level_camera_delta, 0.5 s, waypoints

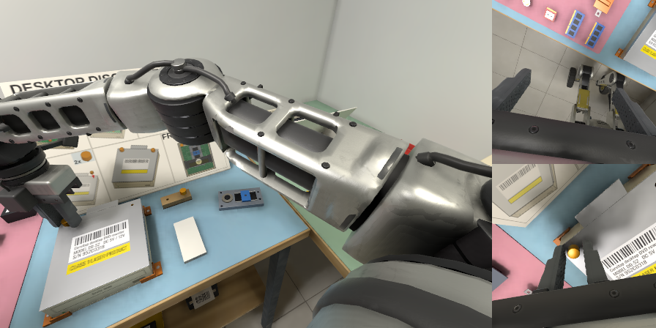R -353 338 255, 0 100 0, 100 0 -2, 24. L -407 138 5, 0 100 0, 77 0 64, 110. Head -40 38. Camera 394, 0 62 79, 100 0 0

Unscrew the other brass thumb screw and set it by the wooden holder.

R500499500500636500500 L500500500 E501500
